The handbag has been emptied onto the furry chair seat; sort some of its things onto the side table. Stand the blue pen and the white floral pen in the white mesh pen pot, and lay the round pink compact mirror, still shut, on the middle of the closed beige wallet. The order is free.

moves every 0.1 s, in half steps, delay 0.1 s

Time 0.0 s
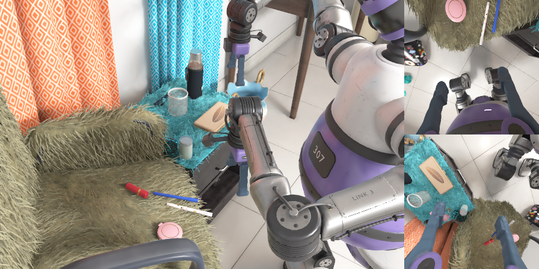C538 R537675551500600500518500402100e596596600 L533694451500600500482500598100e549648373

hold
Re502514507
Re500538516
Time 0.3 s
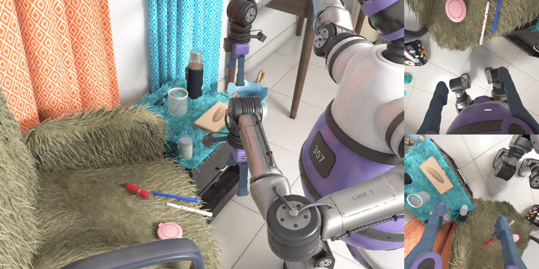C538 R537675551500600500518500402100e597597600 L533694451500600500482500598100e549648373

Re499552520
Re500552518
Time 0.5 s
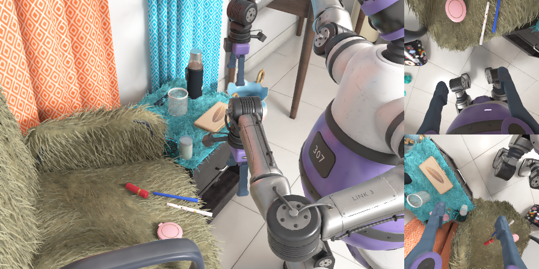C538 R537675551500600500518500402100e597603603 L533694451500600500482500598100e549648373

Re498550514
Re497548513
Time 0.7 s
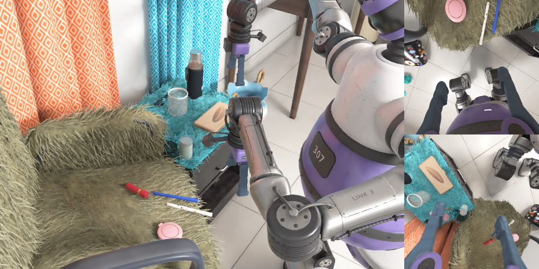C538 R537675551500600500518500402100e597606603 L533694451500600500482500598100e549648373

Re497540510
Re496534507
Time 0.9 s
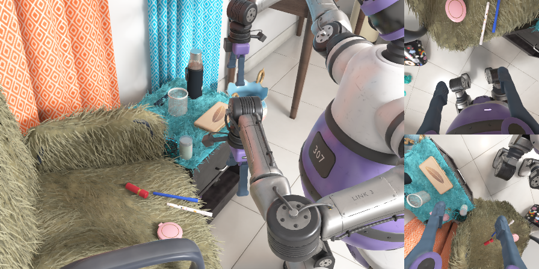C538 R537675551500600500518500402100e596611605 L533694451500600500482500598100e549648373

R500500500500500500460e498532506
R493512484500502503460e480538504 L503496484
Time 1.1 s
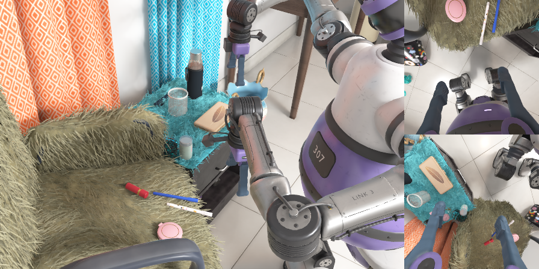C538 R537675551500600500518500402100e596615606 L533694451500600500482500598100e549648373

R481530458502504504460 L508488457
R469544431502506507460 L512482431
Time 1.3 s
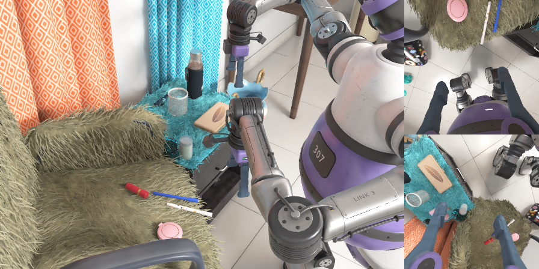C538 R536677549499600500517500402084e594618606 L533694449500600500482500598100e549648372

R461554417502508513463 L515480415
R457562408501510517500 L518478408
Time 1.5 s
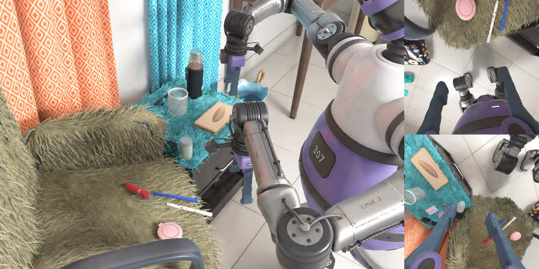C538 R531684538494600501514502401056e579633604 L535691438500600500482500598100e553647360

R457562405500510518500e404598452 L517476406
R456562404500512521500e412594440 L517476406
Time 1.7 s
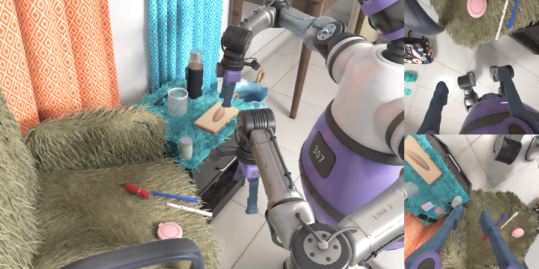C538 R526691528488599502510503401034e568644598 L537688428500600500482500598100e559645351

R454560406500512524500 L517478409
R454562406499512523500 L515480418
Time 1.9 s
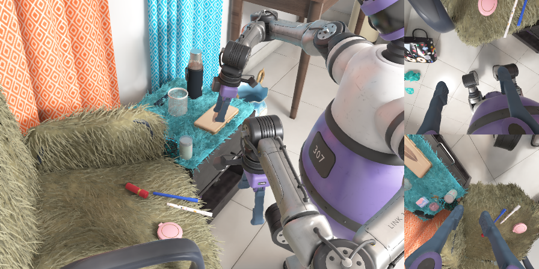C538 R523696520482598503506504400034e563649595 L539686420500600500482499598100e562645347

R456562407499512523500 L514482428
R456564407499512523500 L511484441
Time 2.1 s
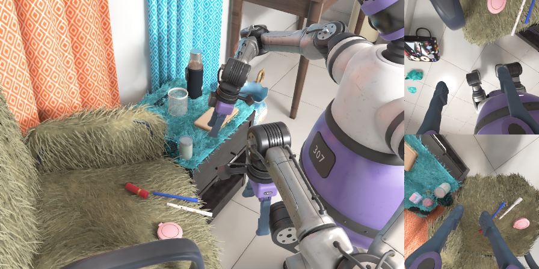C538 R518703509474596503501504400034e555659586 L540684411500600500482499598100e568643339

R457566408497512521500 L508488451
R459568412499512520500 L506492468
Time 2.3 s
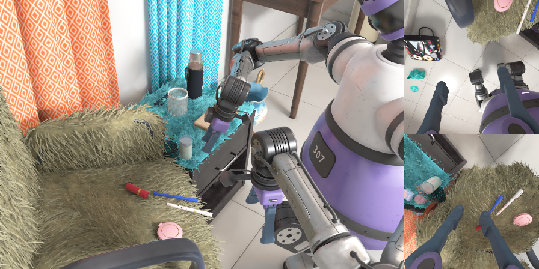C538 R513709499466594505496503400034e550668576 L541682405500600500482500598100e573642334

R461570419497510519500 L503498487
R466570429497506516500e488538434
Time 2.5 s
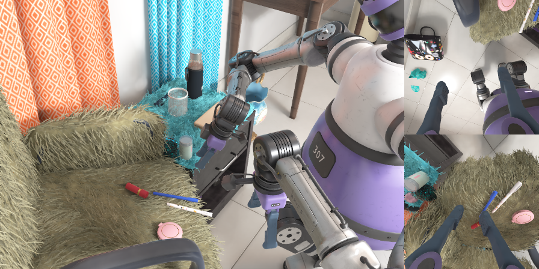C538 R509717489460591506491502400034e547675566 L542682402500600500482500598100e576641332

R470568443498504511500e498536443
R478560458498504509500e508536454
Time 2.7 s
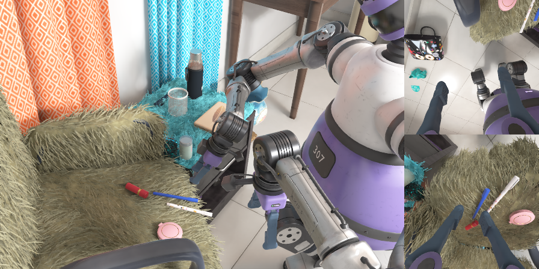C538 R505724482455589506489501401034e545679559 L542682402500600500482500598100e577641331

R487554473499502504500
R492536485500500503500
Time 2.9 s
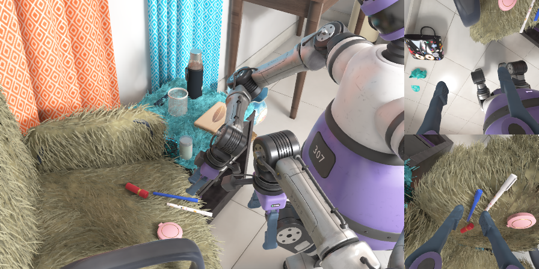C538 R503732477453588506487500401034e546684551 L542682402500600500482500598100e576641331

R497516495
hold
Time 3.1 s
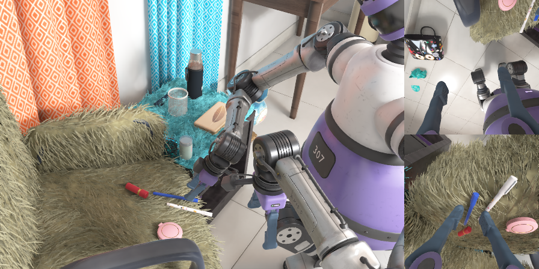C538 R502734476452587507487500401034e546685551 L542682402500600500482500598100e576641331

R499500502
hold
hold
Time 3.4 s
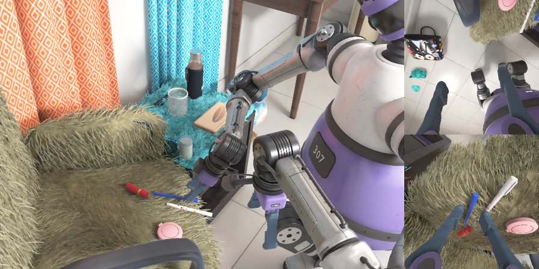C538 R502734476452587506487500401034e547685551 L542682402500600500482500598100e576641331

R499510502500500500490
R500520503
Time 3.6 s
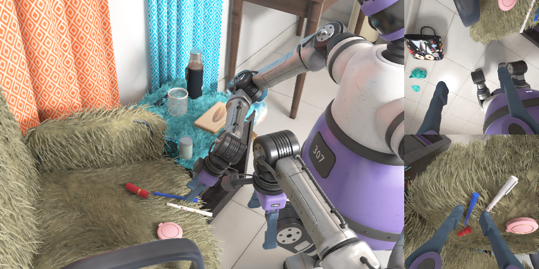C538 R502734476452587506487500401034e547685551 L542682402500600500482500598100e576641331

R502524501
R502524501
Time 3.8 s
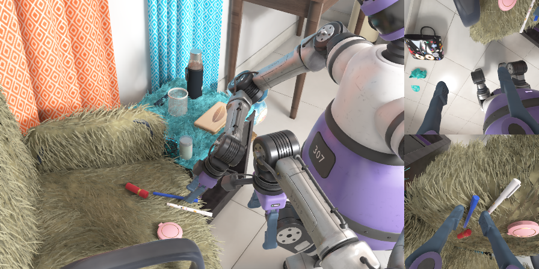C538 R502737476452588506487500401024e548686551 L542682402500600500482500598100e576641331

R500520500
R499516502
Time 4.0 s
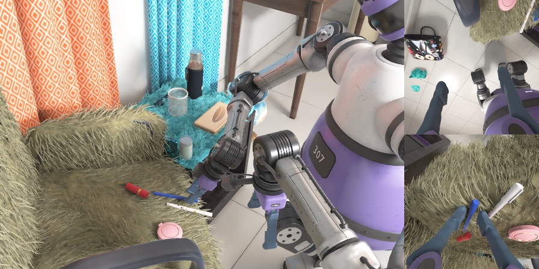C538 R502739476452588506487500401024e548686551 L542682402500600500482500598100e576641331

R499512502
R500508500
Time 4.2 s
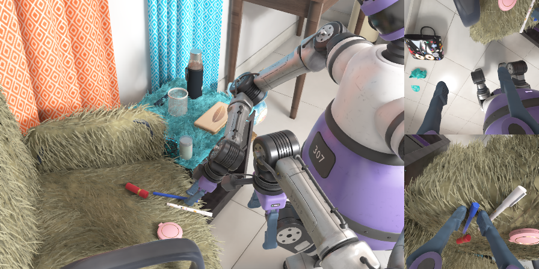C538 R502741476452587506487500401024e548687550 L542682402500600500482500598100e576641331

L500500500
hold
R500506500
hold
R500506500500500500477
hold
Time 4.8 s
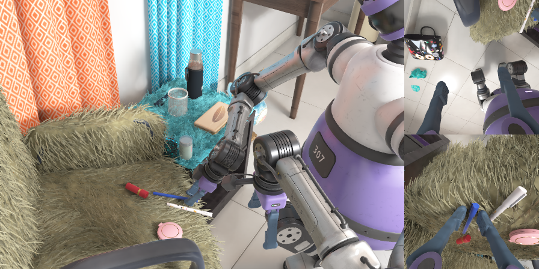C538 R502741476452587506487500401023e549687551 L542682402500600500482500598100e576641331

hold
hold
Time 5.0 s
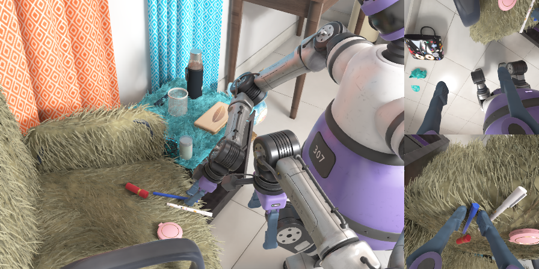C538 R502741476451587506487499401020e549687551 L542682402500600500482500598100e576641331

hold
hold
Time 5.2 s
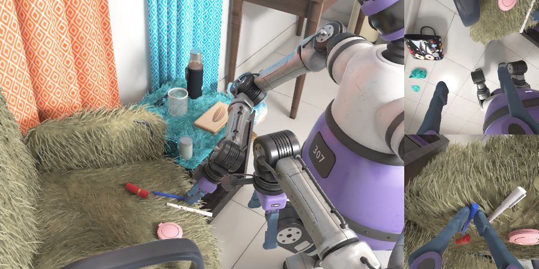C538 R502741476452587506487499401011e549687550 L542682402500600500482500598100e576641331

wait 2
R500466503
R500424500
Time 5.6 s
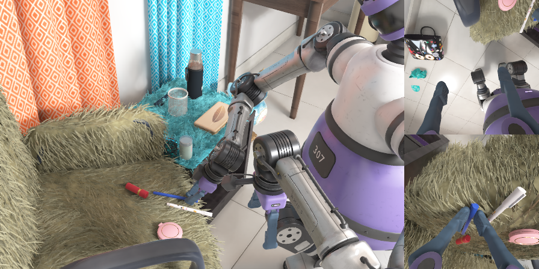C538 R502740476452587506487500401011e548687551 L542682402500600500482500598100e576641331

R498392499507490501500e466462505
R499382507514480502500e459450507
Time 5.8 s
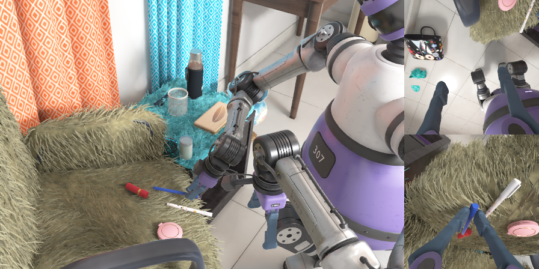C538 R502730476452587506488500401011e545683551 L542682402500600500482500598100e576641331

R500382531521470503500e464442524
R502394557530462502500e474436546
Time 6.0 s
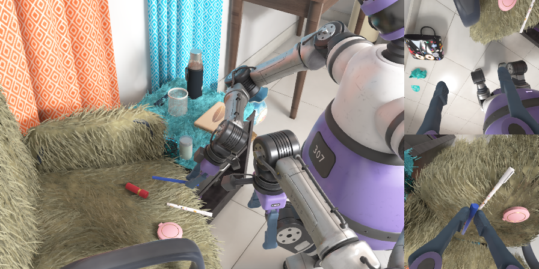C538 R502720477450587506495504400011e543680552 L542682402500600500482500598100e576641331

R501424588537454503500e494432574
R503454610540450503500e518430599
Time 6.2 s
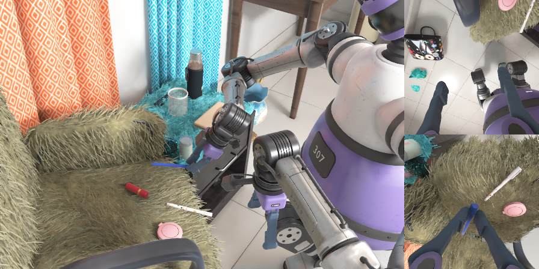C538 R502706485448585509513518403011e540669562 L542682402500600500482500598100e576641331

R504478619543450502500
R502490618544450501500
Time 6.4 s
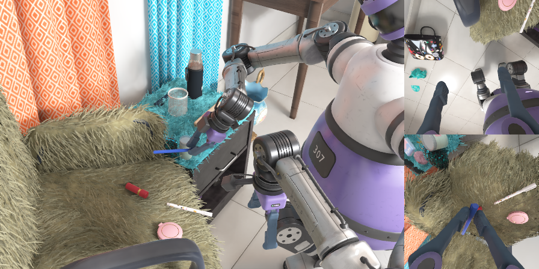C538 R503703494446583511527529408011e542666568 L542682402500600500482500598100e576641331

R502496612545450499500
R501496609547450501500
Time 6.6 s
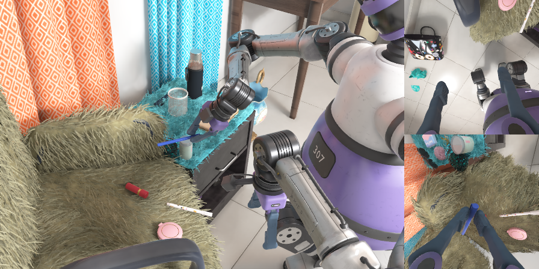C538 R503702507443581513543544421011e547659579 L542682402500600500482500598100e576641331

R498496607548450499500
R495496604548452496500
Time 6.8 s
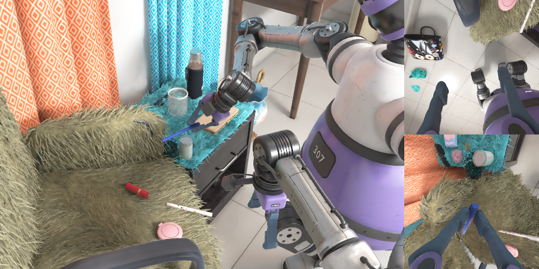C538 R503701522439577517559559445011e559649592 L542682402500600500482500598100e576641331

R491496603548454496500
R488494600551454496500
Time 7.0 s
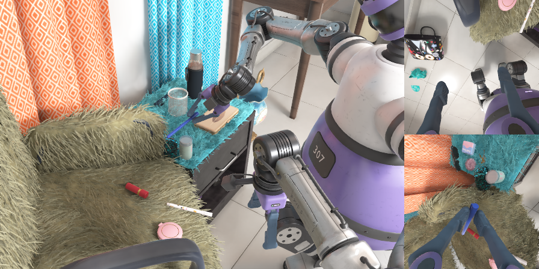C538 R502701531437576519567564462011e563646595 L542682402500600500482500598100e576641331

R485494600551454496500
R484496602552456495500
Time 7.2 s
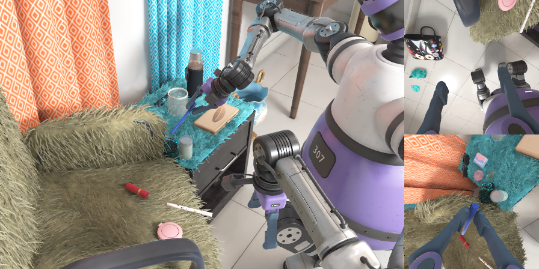C538 R501700542435573522572568487011e571640600 L542682402500600500482500598100e576641331

R481496605553456493500
R478496605552458492500
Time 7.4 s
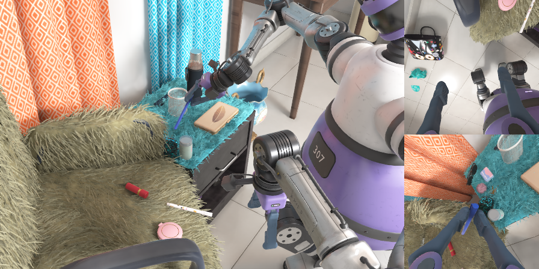C538 R499700553432570524573567513011e578635603 L542682402500600500482500598100e576641331

R476494605552460492500
R473494608555460491500
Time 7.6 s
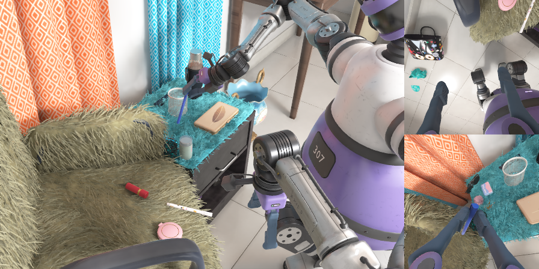C538 R497699565430567527571559537011e584631605 L542682402500600500482500598100e576641331

R468496615555460491500
R467494619553462490500
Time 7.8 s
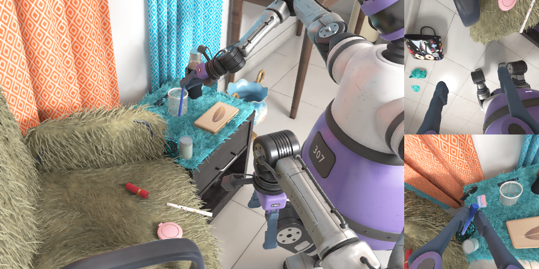C538 R493699580428562530564543564011e590626606 L542682402500600500482500598100e576641331

R467496619550468490500e519488503
R469498616545472491500e511500502
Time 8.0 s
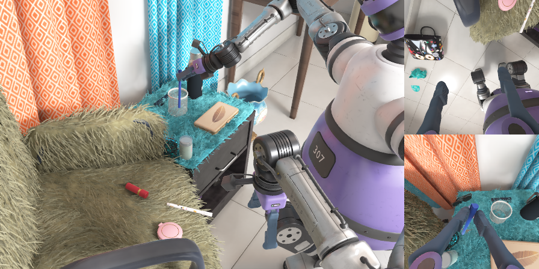C538 R489698593426559532555527579011e592624607 L542682402500600500482500598100e576641331

R473504603538478493500
R479510590529484493500
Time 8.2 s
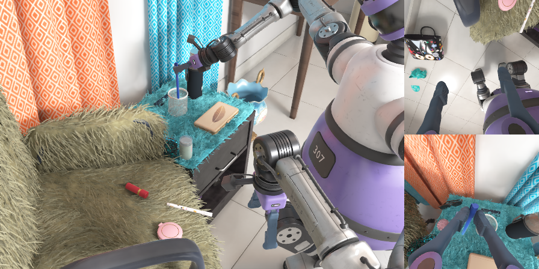C538 R487698603425557533549515586011e593625607 L542682402500600500482500598100e576641331

R486518569518490494500
R491518553508494497500
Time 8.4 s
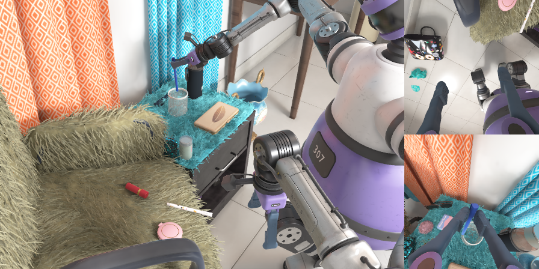C538 R484699613424555534544504590011e592625607 L542682402500600500482500598100e576641331

R497512529503498500500
hold
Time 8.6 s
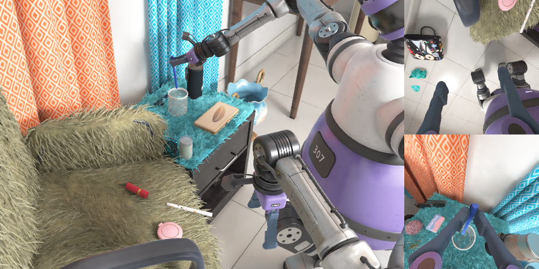C538 R483701619424555534541500591011e591626606 L542682402500600500482500598100e576641331

R500500500
hold
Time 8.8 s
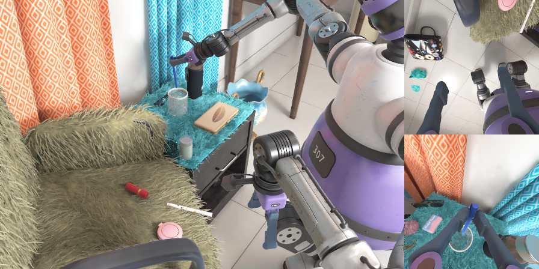C538 R483702620424555535541500591011e591626606 L542682402500600500482500598100e576641331

hold
R498524496
